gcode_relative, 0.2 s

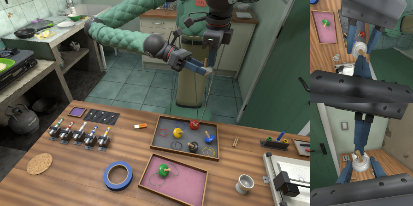R 823 -50 365, 38 91 -19, 91 -32 27, 48. L 824 -30 398, -8 8 -99, -93 35 10, 0. Camera 1385 -135 692, -74 -12 -67, -16 99 -1

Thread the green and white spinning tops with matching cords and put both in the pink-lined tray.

T1 G91 G1 X0.0 Y0.0 Z0.0 A0.0 B0.0 C0.0 S38.5
T2 G91 G1 X-0.8 Y-1.7 Z0.8 A2.3 B-0.4 C-0.3 S3.4
